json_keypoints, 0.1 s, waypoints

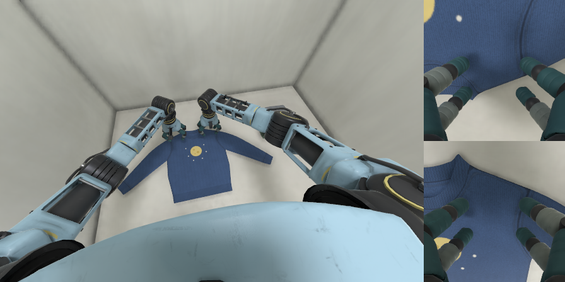R 540 -82 847, 0 0 -100, 1 -100 0, 49, tips 19 -33 131, 19 33 131, -19 33 131, -19 -33 131. L 539 95 848, -1 0 -100, 6 100 0, 50, tips 19 33 131, 19 -33 131, -19 -33 131, -19 33 131. Base. Camera 120 -13 1478, 49 -10 -87, -19 -98 0
{"right": {"points": [540.0, -82.1, 967.4, 539.8, -47.2, 847.5, 540.1, -116.7, 847.4], "thumb": [18.6, -33.1, 131.4], "index": [18.6, 32.5, 131.2], "middle": [-18.6, 32.5, 131.2], "ring": [-18.6, -32.5, 131.2]}, "left": {"points": [539.8, 95.2, 967.9, 541.0, 129.9, 847.9, 537.2, 60.3, 848.0], "thumb": [18.6, 33.1, 131.3], "index": [18.6, -32.8, 131.1], "middle": [-18.6, -32.8, 131.1], "ring": [-18.6, 32.8, 131.1]}, "base": [0.0, 0.0, 0.000]}

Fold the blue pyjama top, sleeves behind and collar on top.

{"right": {"points": [541.1, -81.4, 966.0, 539.8, -46.3, 846.0, 540.8, -116.2, 845.9], "thumb": [18.6, -33.2, 131.7], "index": [18.6, 32.9, 131.3], "middle": [-18.6, 32.9, 131.3], "ring": [-18.6, -32.9, 131.3]}, "left": {"points": [539.8, 95.0, 966.2, 539.4, 130.0, 846.2, 538.7, 59.7, 846.3], "thumb": [18.6, 32.5, 131.3], "index": [18.6, -33.3, 131.4], "middle": [-18.6, -33.3, 131.4], "ring": [-18.6, 33.3, 131.4]}, "base": [0.6, -0.5, -0.001]}
